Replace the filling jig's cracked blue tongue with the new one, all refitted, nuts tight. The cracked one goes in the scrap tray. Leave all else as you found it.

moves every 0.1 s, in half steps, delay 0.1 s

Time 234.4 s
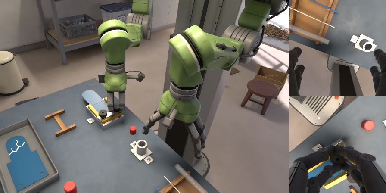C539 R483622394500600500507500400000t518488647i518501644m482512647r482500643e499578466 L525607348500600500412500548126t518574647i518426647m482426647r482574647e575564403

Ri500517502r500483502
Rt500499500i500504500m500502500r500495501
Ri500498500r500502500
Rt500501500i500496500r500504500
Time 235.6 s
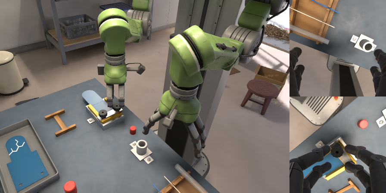C539 R483615394500600500507500400025t518480646i518521647m482521647r482479647e499574466 L525607348500600500412500548126t518574647i518426647m482426647r482574647e575564403

hold
R499496502t500499500i500501500r500499500
R486478502t500493500i500506500m500506500r500494500
R475460504t500488500i500512500m500511500r500488500
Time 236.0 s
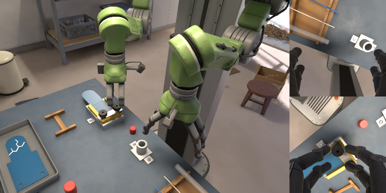C539 R483614394500600500507500400025t518480646i518521647m482521647r482479647e499573466 L525607348500600500412500548126t518574647i518426647m482426647r482574647e575564403

R467448505t500484500i500516500m500516500r500484500
R463444508t500483500i500518500m500518500r500482500
R468450507t500483500i500518500m500518500r500482500
R477462505t500483500i500518500m500518500r500482500
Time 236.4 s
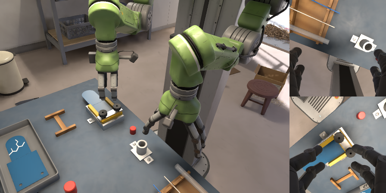C539 R476604395500600500507500400059t518462647i518537647m482536647r482463647e498567464 L525607348500600500412500548126t518574647i518426647m482426647r482574647e575564403

R486480502t500483500i500518500m500518500r500482500
Rt500483500i500518500m500518500r500482500
Rt500485500i500518499m500518499r500482499
R502498501t500489500i500514499m500515499r500485499
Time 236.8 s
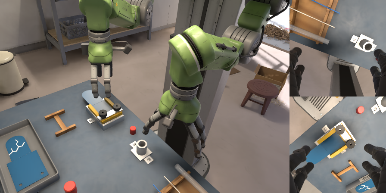C539 R472599395500600500507500400104t518440647i518560647m482559647r482441647e498563463 L525607348500600500412500548126t518574647i518426647m482426647r482574647e575564403

Rt500492500
Rt500495500
Ri500501500
hold
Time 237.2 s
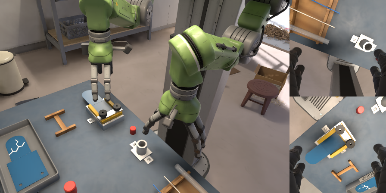C539 R473599395500600500507500400126t518426647i518574646m482574646r482426646e498563463 L525607348500600500412500548126t518574647i518426647m482426647r482574647e575564403

hold
hold
hold
hold
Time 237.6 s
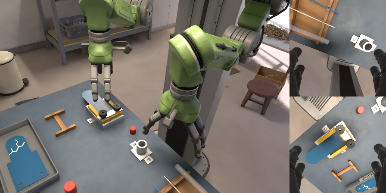C539 R473599395500600500507500400126t518426647i518574646m482574646r482425646e498563463 L525607348500600500412500548126t518574647i518426647m482426647r482574647e575564403

hold
hold
hold
hold
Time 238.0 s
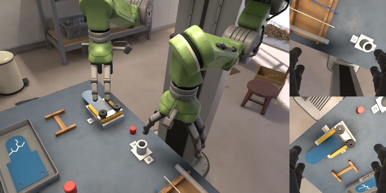C539 R473599395500600500507500400126t518426647i518574646m482574646r482425646e498563463 L525607348500600500412500548126t518574647i518426647m482426647r482574647e575564403

done
